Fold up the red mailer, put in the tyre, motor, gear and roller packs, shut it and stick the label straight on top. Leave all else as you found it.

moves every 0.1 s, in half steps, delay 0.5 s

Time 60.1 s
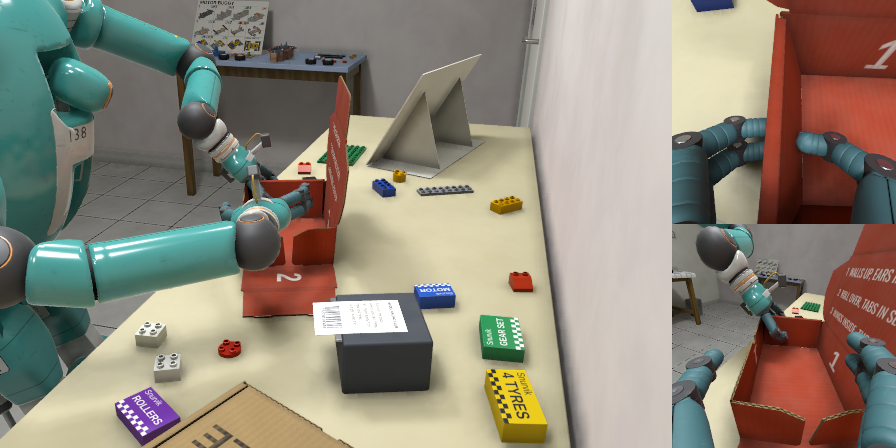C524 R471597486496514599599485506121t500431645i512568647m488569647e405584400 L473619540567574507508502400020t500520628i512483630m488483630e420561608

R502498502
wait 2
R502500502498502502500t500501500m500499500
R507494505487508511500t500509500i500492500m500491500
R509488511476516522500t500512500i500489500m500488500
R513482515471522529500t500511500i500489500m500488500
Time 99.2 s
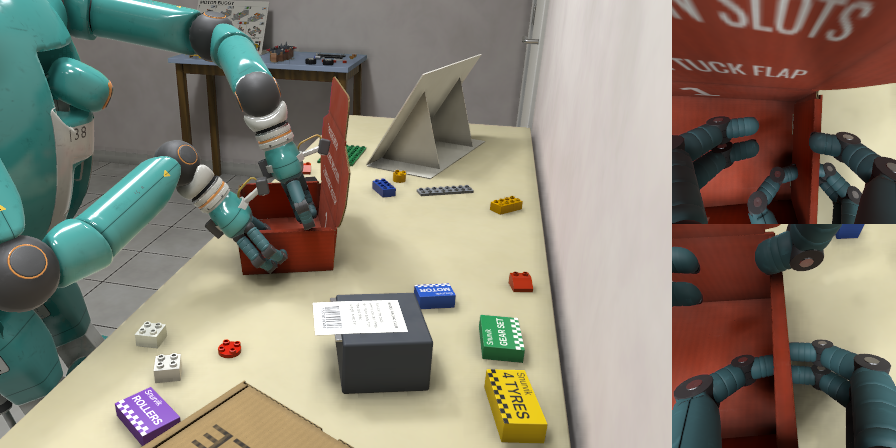C524 R477621478567574504509497400004t500488629i512509630m488509630e404592412 L490609489536593489511484402043t500531627i512471630m488471631e440540562

R500506500 Lt500499506
R500508500 L499528510t500499506
R500510500 L499532514t500499506
R500512500 L500536516t500499506
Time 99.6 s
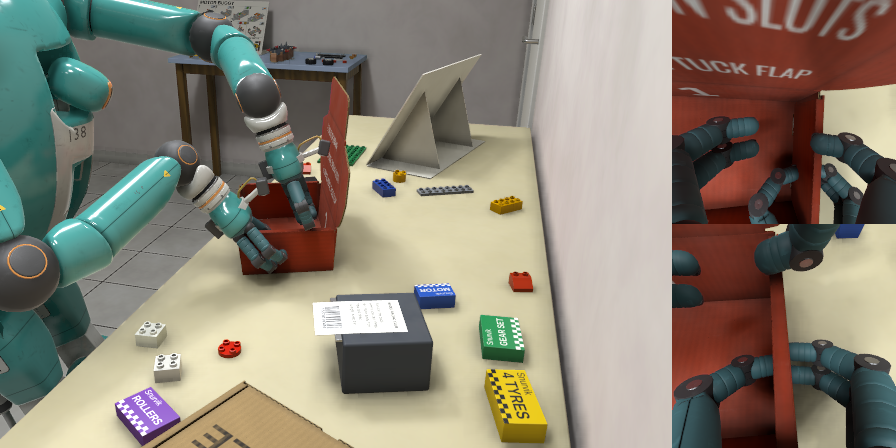C524 R477621478567574504509497400004t500488629i512509630m488509630e404592412 L490609489536593488511483402044t500531627i512471630m488471631e440540563

R500514502 L498540518t500499506
R500518502 Lt500498506
R500520502e500502500 L500540516t500497506
Lt500496506
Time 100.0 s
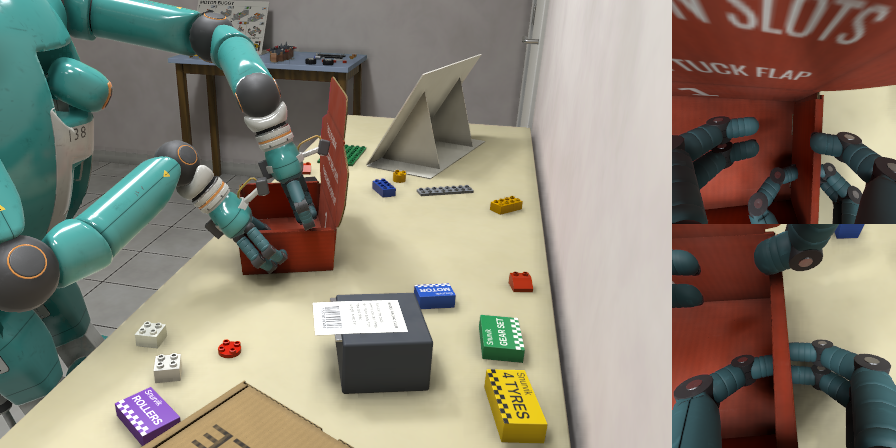C524 R477621478568574504509497400004t500488629i512509630m488509629e404592412 L490609489536592487511482402044t500531628i512471630m488471631e440541564

Rt500514491i500488494
Lt500495506
Lt500495506
hold
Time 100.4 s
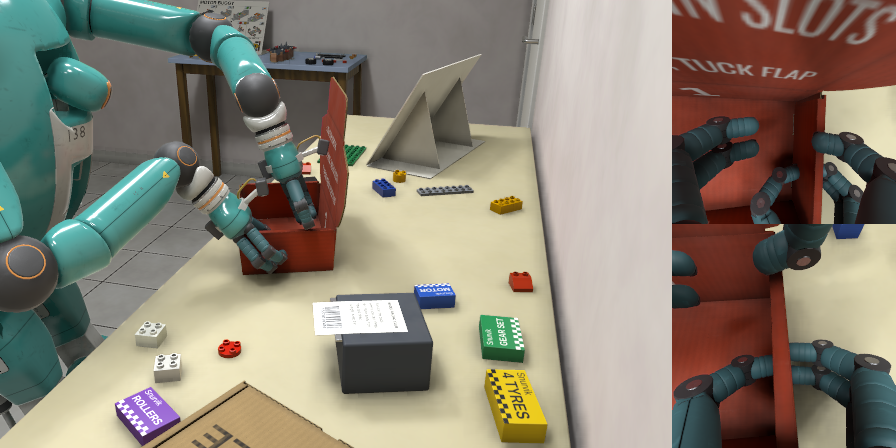C524 R477621478568573504509497400004t500488629i512509629m488509629e404592412 L490609490537592486511481402045t500533629i512471630m488471631e440541565

L499540514512498503500t500495506
hold
Lt500495505
R500516502t500510493i500491496m500492496 L501536514
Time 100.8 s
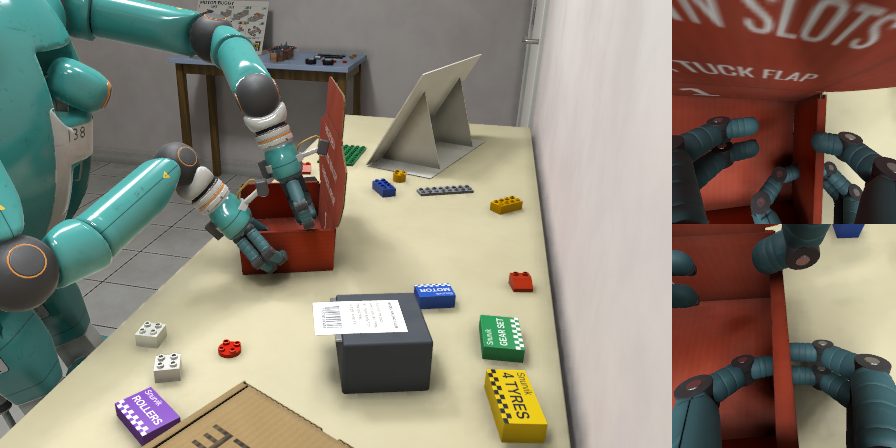C524 R477621478568573504509497400004t500488629i512509629m488509629e404592412 L490609490537592486511481402044t500532630i512471630m488471631e440541565

R500508500t500504498i500497499m500497499 L501514512t500495504
R500500498t500499500i500501500m500501500 L499486512
R500498498t500498500i500502500m500502500 L487464531t500497501
Rt500496500i500503500m500503500 L473442553t500501498
Rt500496500i500504500m500504500 L461454574t500503496
Rt500488500i500513501m500512501 L464470584
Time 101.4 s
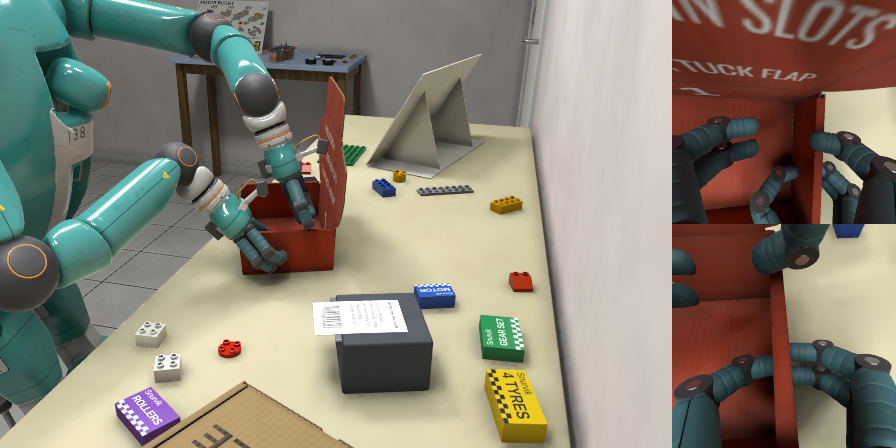C524 R477621478567574504509497400004t500488629i512509629m488509629e404592411 L489609491536592487511482402042t500530632i512471630m488471631e440541565

Rt500485501i500517501m500517501 L468486589t500503498
L471494591
L469496591
L472498585e466484580
